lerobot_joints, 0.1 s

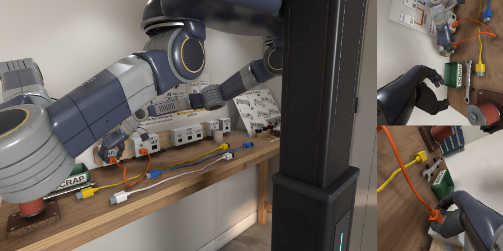R joints -17 66 -76 39 68 -33 -46, 590 224 941, 48 2 -88, 0 100 2, 26, tips 19 26 125, 26 66 126, 7 66 125, -10 43 56, -22 42 51. L joints 98 68 -75 104 82 -65 -56, 444 444 1091, 33 33 -88, -70 71 0, 38, tips 16 -20 124, 23 -73 126, 7 -73 125, -10 -41 65, -21 -39 59. Torso joints 674. Base. Camera -293 467 1250, 78 -58 -21, -61 -79 -6
{"right_j1.pos": -16.7, "right_j2.pos": 66.3, "right_j3.pos": -75.7, "right_j4.pos": 39.4, "right_j5.pos": 67.8, "right_j6.pos": -33.5, "right_j7.pos": -46.4, "right_grip.pos": 27, "right_thumb_x.pos": 18.9, "right_thumb_y.pos": 25.7, "right_thumb_z.pos": 124.7, "right_index_x.pos": 25.9, "right_index_y.pos": 66.5, "right_index_z.pos": 125.9, "right_middle_x.pos": 7.5, "right_middle_y.pos": 66.4, "right_middle_z.pos": 124.9, "right_ring_x.pos": -10.2, "right_ring_y.pos": 43.3, "right_ring_z.pos": 56.0, "right_little_x.pos": -21.9, "right_little_y.pos": 41.7, "right_little_z.pos": 51.0, "left_j1.pos": 98.2, "left_j2.pos": 67.9, "left_j3.pos": -74.6, "left_j4.pos": 103.7, "left_j5.pos": 82.2, "left_j6.pos": -65.3, "left_j7.pos": -56.3, "left_grip.pos": 39, "left_thumb_x.pos": 15.5, "left_thumb_y.pos": -20.3, "left_thumb_z.pos": 124.4, "left_index_x.pos": 23.4, "left_index_y.pos": -72.9, "left_index_z.pos": 125.6, "left_middle_x.pos": 6.6, "left_middle_y.pos": -72.8, "left_middle_z.pos": 124.9, "left_ring_x.pos": -9.8, "left_ring_y.pos": -40.6, "left_ring_z.pos": 65.5, "left_little_x.pos": -21.1, "left_little_y.pos": -38.9, "left_little_z.pos": 59.3, "t1.pos": 674.3, "forward.pos": 0.0, "left.pos": 0.0, "turn_left.pos": 0.0}

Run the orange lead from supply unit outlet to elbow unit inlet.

{"right_j1.pos": -16.8, "right_j2.pos": 66.3, "right_j3.pos": -75.7, "right_j4.pos": 39.0, "right_j5.pos": 67.9, "right_j6.pos": -33.4, "right_j7.pos": -46.6, "right_grip.pos": 31, "right_thumb_x.pos": 18.9, "right_thumb_y.pos": 23.7, "right_thumb_z.pos": 124.7, "right_index_x.pos": 26.9, "right_index_y.pos": 70.5, "right_index_z.pos": 125.9, "right_middle_x.pos": 8.5, "right_middle_y.pos": 70.4, "right_middle_z.pos": 124.9, "right_ring_x.pos": -10.4, "right_ring_y.pos": 43.5, "right_ring_z.pos": 55.6, "right_little_x.pos": -21.5, "right_little_y.pos": 41.7, "right_little_z.pos": 51.1, "left_j1.pos": 98.2, "left_j2.pos": 67.9, "left_j3.pos": -74.6, "left_j4.pos": 103.7, "left_j5.pos": 82.2, "left_j6.pos": -65.3, "left_j7.pos": -56.3, "left_grip.pos": 39, "left_thumb_x.pos": 15.7, "left_thumb_y.pos": -20.1, "left_thumb_z.pos": 124.8, "left_index_x.pos": 23.4, "left_index_y.pos": -72.9, "left_index_z.pos": 125.6, "left_middle_x.pos": 6.2, "left_middle_y.pos": -73.0, "left_middle_z.pos": 124.9, "left_ring_x.pos": -9.8, "left_ring_y.pos": -40.8, "left_ring_z.pos": 65.5, "left_little_x.pos": -21.4, "left_little_y.pos": -39.5, "left_little_z.pos": 58.9, "t1.pos": 674.2, "forward.pos": 0.1, "left.pos": 0.0, "turn_left.pos": 0.0}
